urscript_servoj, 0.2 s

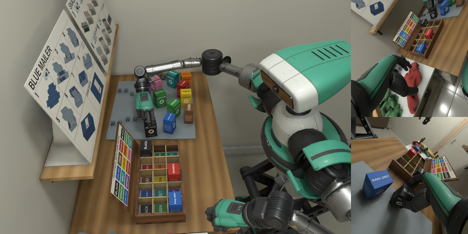R joints 95 58 -87 64 134 -86 -91, 550 -318 89, -1 16 -99, -6 99 16, 40, tips 15 20 124, 24 74 125, 6 75 125, -10 40 60, -21 40 55. L joints 113 101 -74 130 112 -76 -7, 376 297 243, 0 0 -100, -77 64 0, 60, tips 15 -9 125, 24 -84 126, 6 -84 125, -10 -40 66, -21 -39 59. Torso joints 190. Base. Camera 571 683 1026, -10 -73 -68, -99 14 -1
servoj([1.6606, 1.0113, -1.5203, 1.1100, 2.3416, -1.5028, -1.5891]) # right
rq_move(149) # right
set_thumb([0.015, 0.020, 0.124]) # right
set_index([0.024, 0.074, 0.125]) # right
set_middle([0.006, 0.075, 0.125]) # right
set_ring([-0.010, 0.040, 0.060]) # right
set_little([-0.021, 0.040, 0.055]) # right
servoj([1.9756, 1.7553, -1.2918, 2.2721, 1.9472, -1.3226, -0.1207]) # left
rq_move(96) # left
set_thumb([0.015, -0.009, 0.125]) # left
set_index([0.024, -0.084, 0.126]) # left
set_middle([0.006, -0.084, 0.125]) # left
set_ring([-0.010, -0.040, 0.066]) # left
set_little([-0.021, -0.039, 0.059]) # left
set_torso([0.190])
set_base([0.000, 0.000, 0.0000])

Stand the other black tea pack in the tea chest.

servoj([1.6791, 1.0275, -1.5086, 1.1412, 2.3369, -1.5004, -1.5455]) # right
rq_move(188) # right
set_thumb([0.016, 0.030, 0.123]) # right
set_index([0.023, 0.069, 0.125]) # right
set_middle([0.006, 0.069, 0.124]) # right
set_ring([-0.010, 0.040, 0.058]) # right
set_little([-0.021, 0.040, 0.053]) # right
servoj([1.9760, 1.7570, -1.2916, 2.2729, 1.9480, -1.3226, -0.1215]) # left
set_middle([0.006, -0.083, 0.125]) # left
set_ring([-0.010, -0.040, 0.065]) # left
